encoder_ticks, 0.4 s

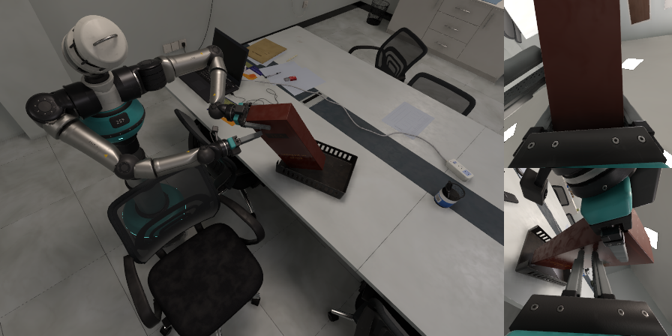R joints 56 -17 -72 58 -61 12 -134, 408 399 1053, 18 98 1, 45 -9 89, 14. L joints 103 96 -129 132 -37 -73 92, 424 437 1132, 86 47 20, -51 79 35, 70. Torso joints 253. Camera 938 -157 1811, -43 44 -79, 65 76 7
2685,1853,1231,2711,1359,2185,519,14,3224,3144,585,3552,1629,1220,3091,70,253

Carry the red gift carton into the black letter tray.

2670,1834,1252,2692,1359,2207,490,14,3147,3122,640,3541,1628,1204,3135,60,254
